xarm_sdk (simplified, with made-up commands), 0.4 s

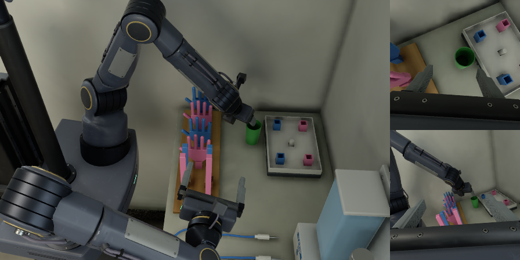R 448 -98 367, -2 100 -7, 98 0 -21, 110. L 470 316 152, 22 51 -83, 92 -39 0, 80. Base. Camera 518 -654 1112, -14 67 -73, 98 20 -1
right.set_servo_cartesian([447.9, -97.8, 367.5, -108.0, -77.1, 18.5])
right.set_gripper_position(850)
left.set_servo_cartesian([469.7, 316.3, 151.9, 180.0, -33.9, 66.9])
left.set_gripper_position(618)
base.move(0.0, 0.0, 0.0)

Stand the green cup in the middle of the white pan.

right.set_servo_cartesian([448.2, -97.8, 367.4, -108.2, -77.1, 18.7])
left.set_servo_cartesian([476.7, 331.3, 158.0, 179.7, -34.2, 33.2])
base.move(0.0, -0.1, 0.0)
